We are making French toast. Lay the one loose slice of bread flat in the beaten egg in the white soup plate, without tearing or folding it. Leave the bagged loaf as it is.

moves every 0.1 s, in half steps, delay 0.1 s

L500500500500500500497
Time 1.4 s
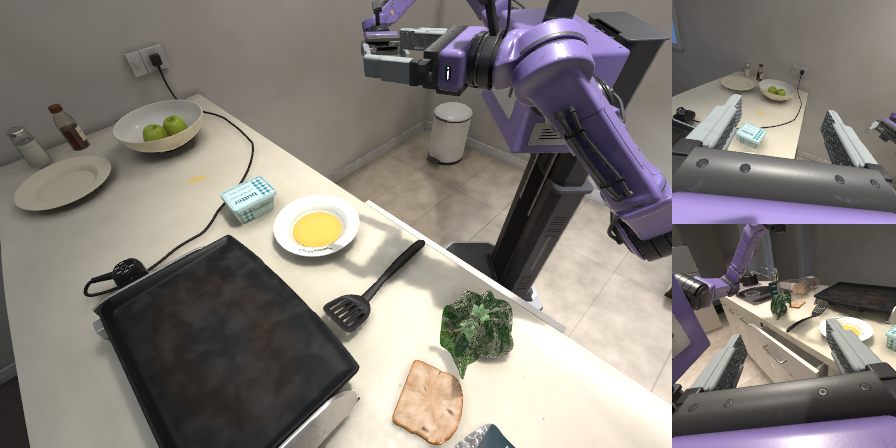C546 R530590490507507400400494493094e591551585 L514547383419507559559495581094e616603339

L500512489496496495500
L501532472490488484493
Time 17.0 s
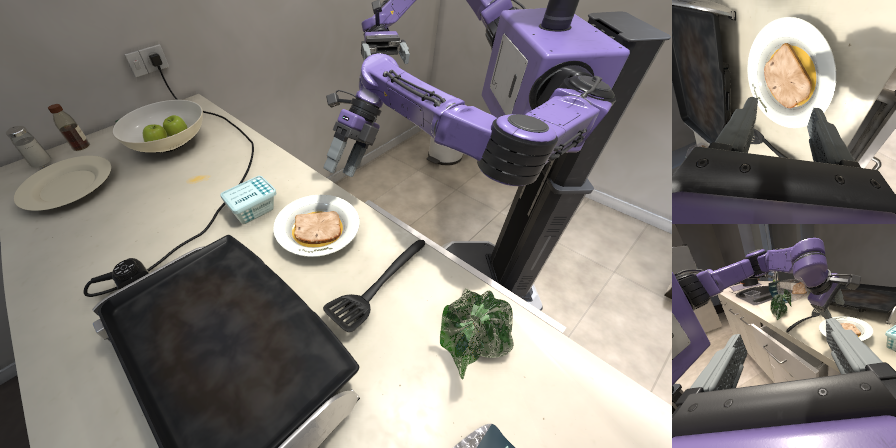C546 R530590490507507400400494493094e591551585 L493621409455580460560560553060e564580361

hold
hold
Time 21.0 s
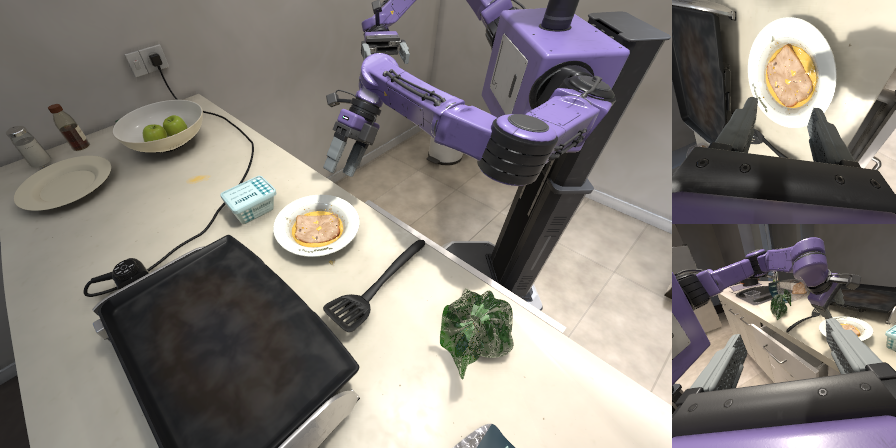C546 R530590490507507400400494493094e591551585 L493621409455580460560560553060e564580361

hold
hold
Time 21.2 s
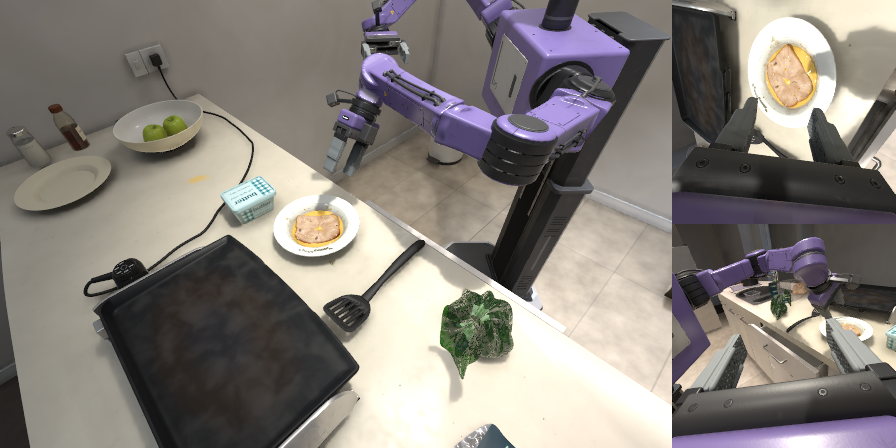C546 R530590490507507400400494493094e591551585 L493621409455580460560560553060e564580361

hold
hold
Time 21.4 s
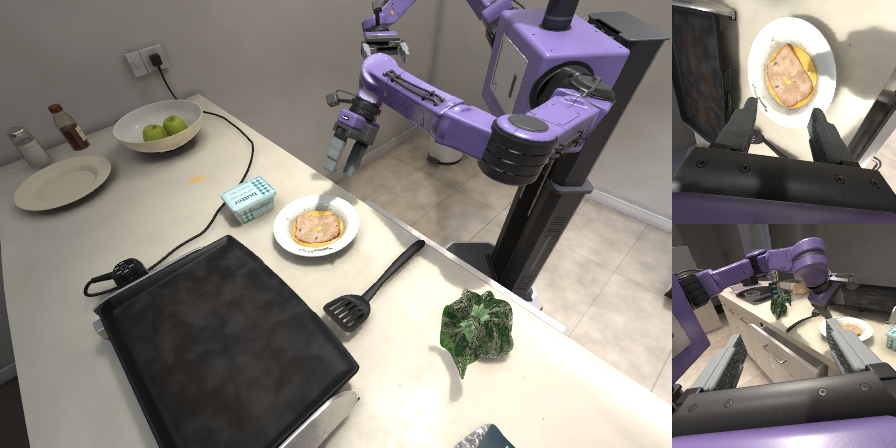C546 R530590490507507400400494493094e591551585 L493621409455580460560560553060e564580361

hold
hold
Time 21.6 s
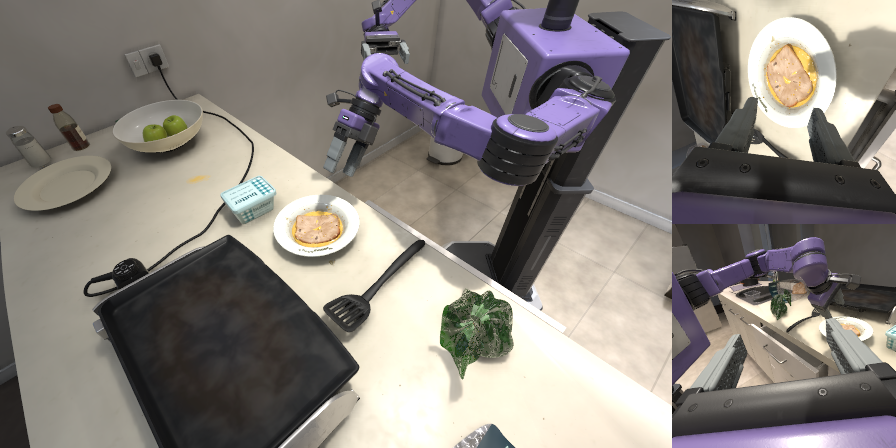C546 R530590490507507400400494493094e591551585 L493621409455580460560560553060e564580361

hold
hold
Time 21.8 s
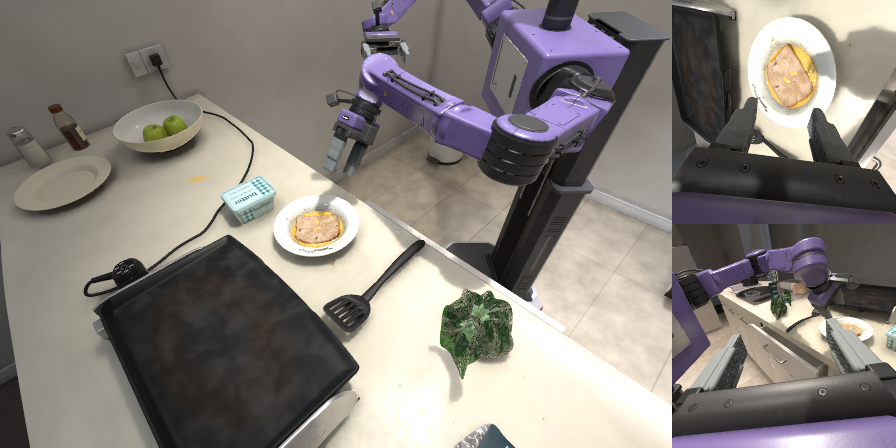C546 R530590490507507400400494493094e591551585 L493621409455580460560560553060e564580361

hold
hold
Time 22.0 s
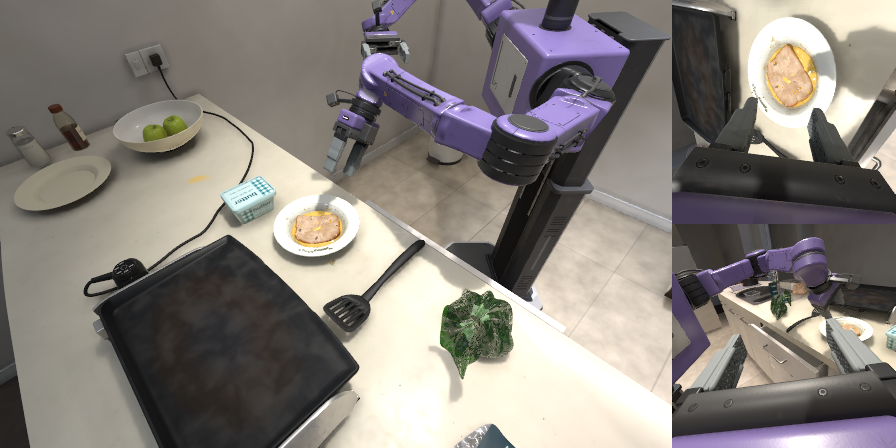C546 R530590490507507400400494493094e591551585 L493621409455580460560560553060e564580361

hold
hold
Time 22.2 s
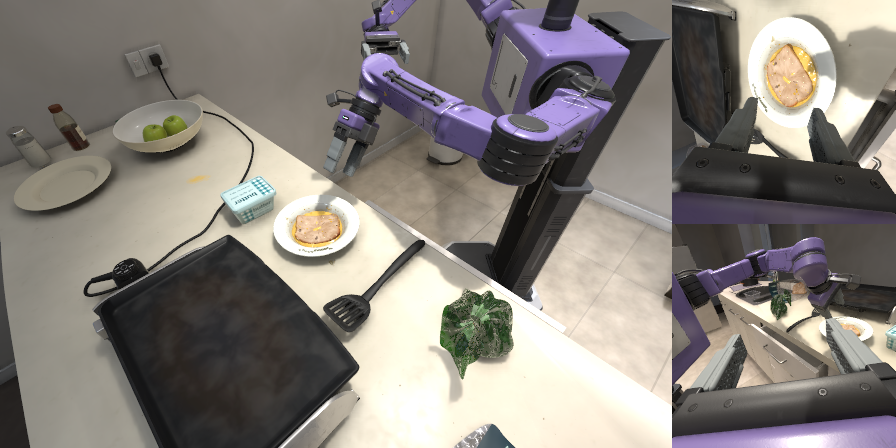C546 R530590490507507400400494493094e591551585 L493621409455580460560560553060e564580361

hold
hold
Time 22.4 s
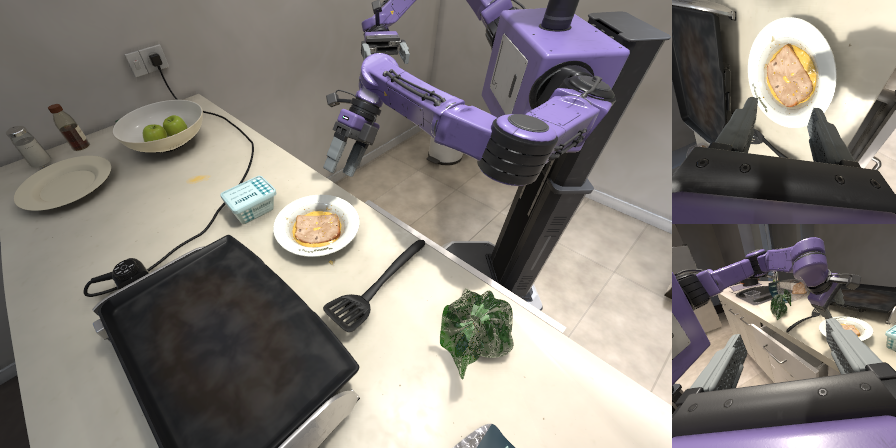C546 R530590490507507400400494493094e591551585 L493621409455580460560560553060e564580361

hold
hold
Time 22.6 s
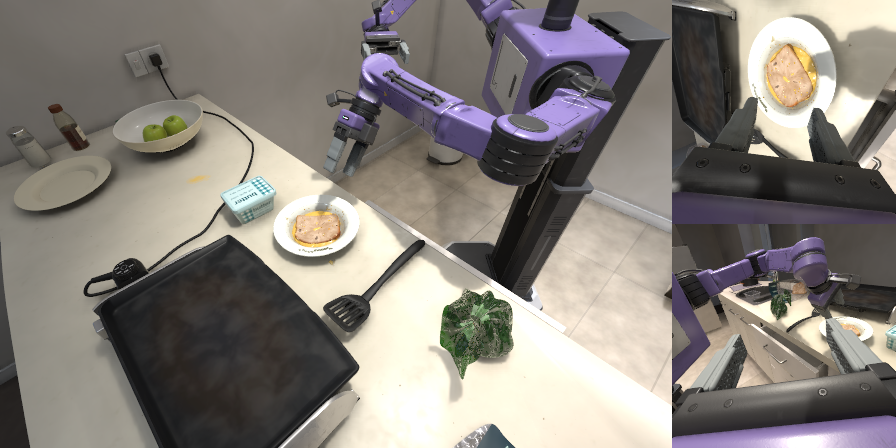C546 R530590490507507400400494493094e591551585 L493621409455580460560560553060e564580361

hold
hold
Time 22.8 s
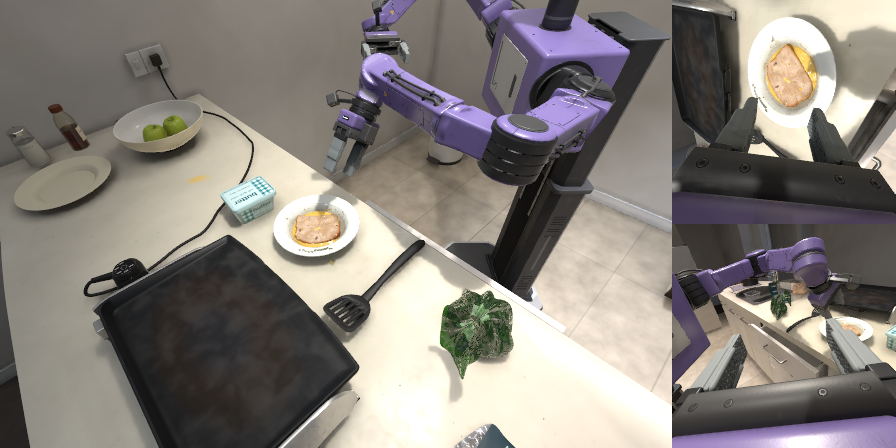C546 R530590490507507400400494493094e591551585 L493621409455580460560560553060e564580361

hold
hold
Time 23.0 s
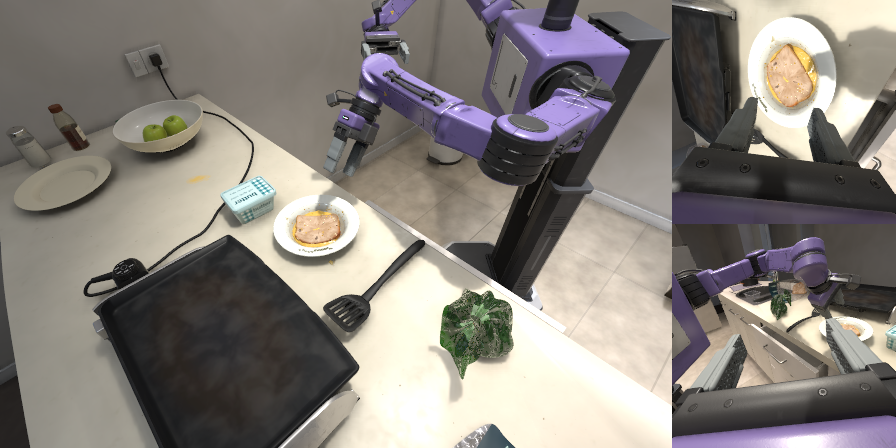C546 R530590490507507400400494493094e591551585 L493621409455580460560560553060e564580361

hold
hold
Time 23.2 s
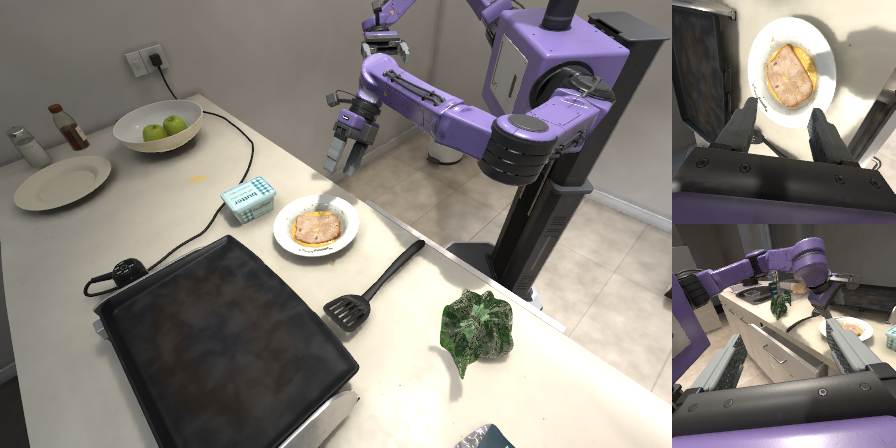C546 R530590490507507400400494493094e591551585 L493621409455580460560560553060e564580361

hold
hold
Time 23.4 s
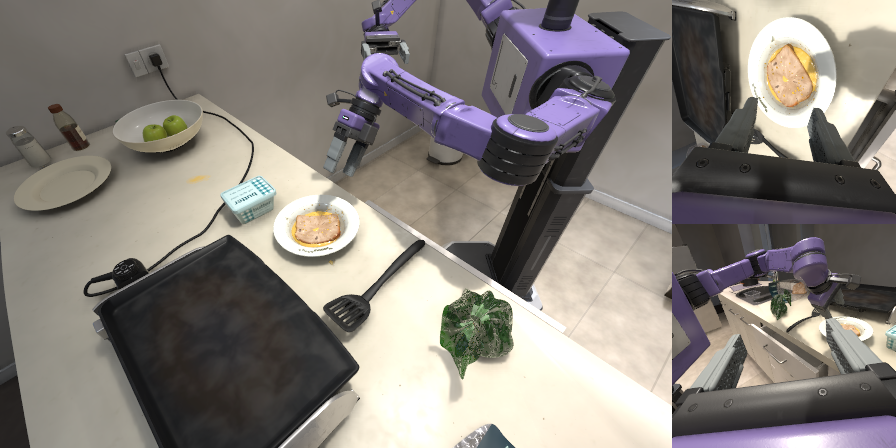C546 R530590490507507400400494493094e591551585 L493621409455580460560560553060e564580361

hold
hold
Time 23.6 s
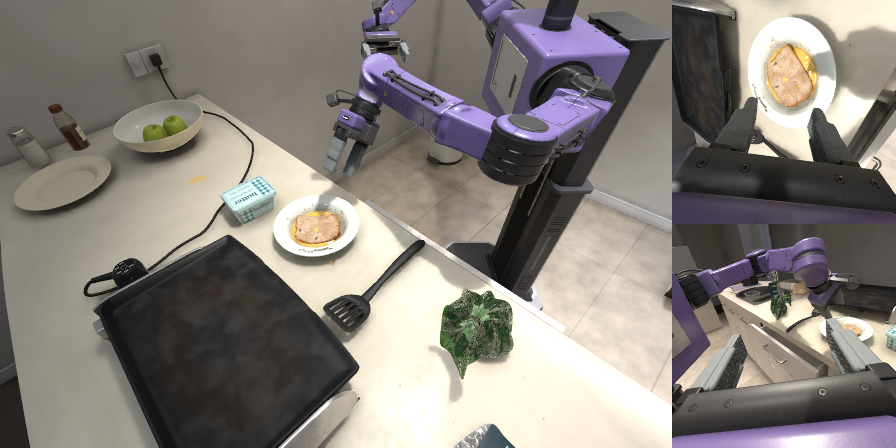C546 R530590490507507400400494493094e591551585 L493621409455580460560560553060e564580361

hold
hold
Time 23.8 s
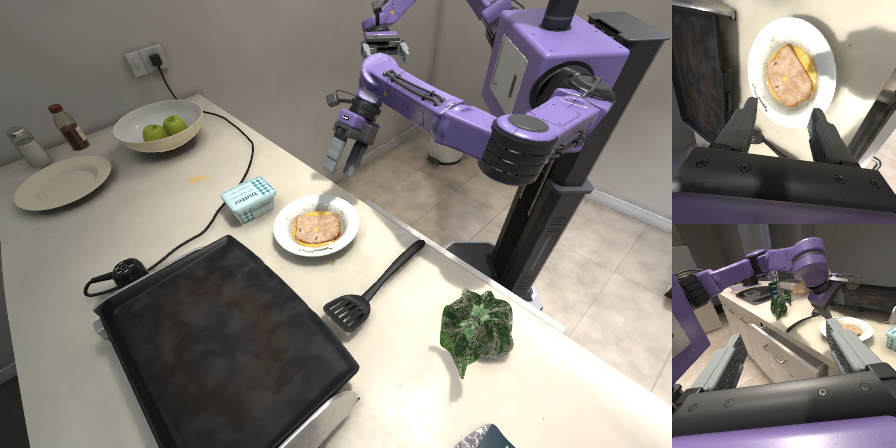C546 R530590490507507400400494493094e591551585 L493621409455580460560560553060e564580361

hold
hold
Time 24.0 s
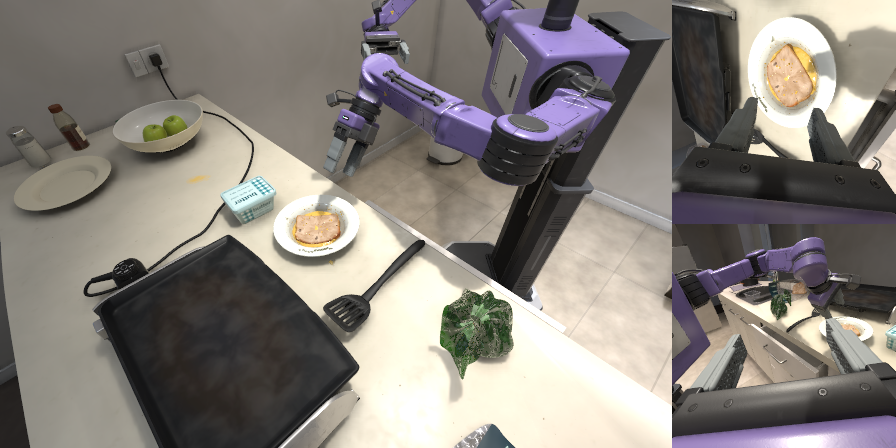C546 R530590490507507400400494493094e591551585 L493621409455580460560560553060e564580361

hold
hold
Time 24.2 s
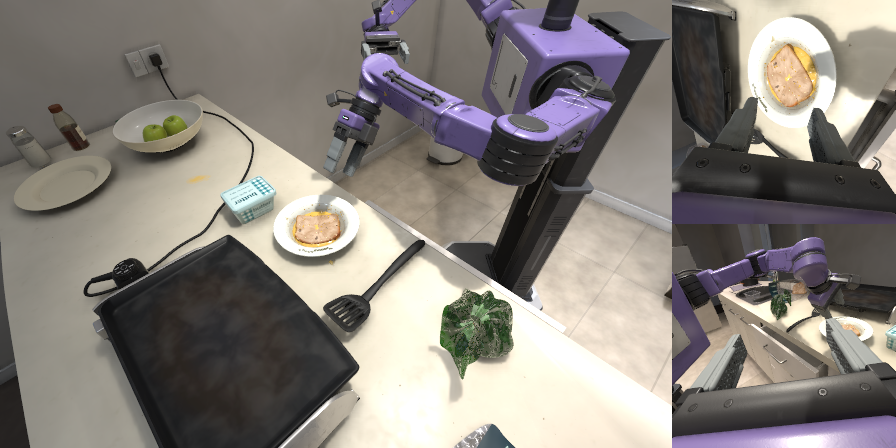C546 R530590490507507400400494493094e591551585 L493621409455580460560560553060e564580361

hold
hold
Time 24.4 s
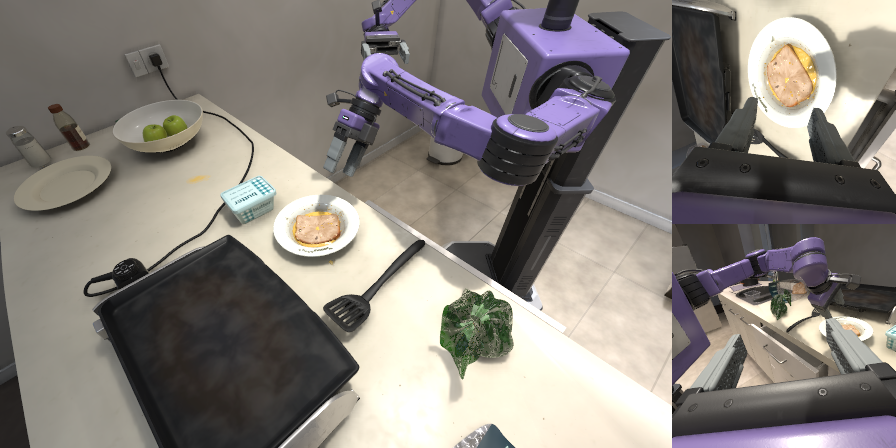C546 R530590490507507400400494493094e591551585 L493621409455580460560560553060e564580361

hold
hold
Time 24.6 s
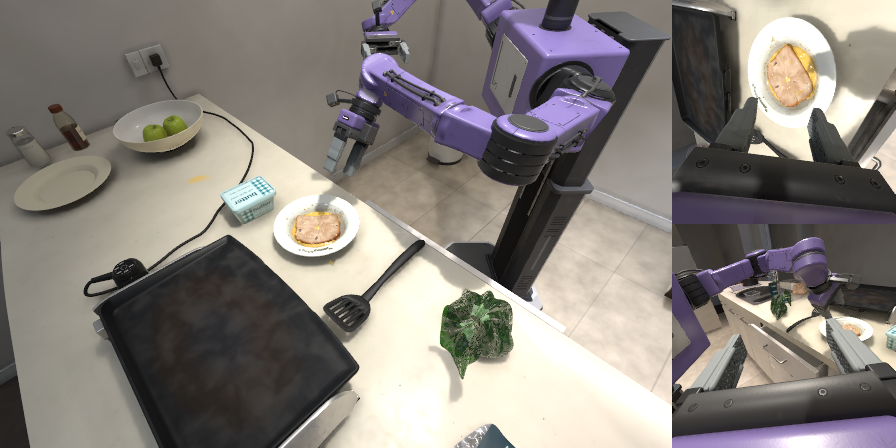C546 R530590490507507400400494493094e591551585 L493621409455580460560560553060e564580361

hold
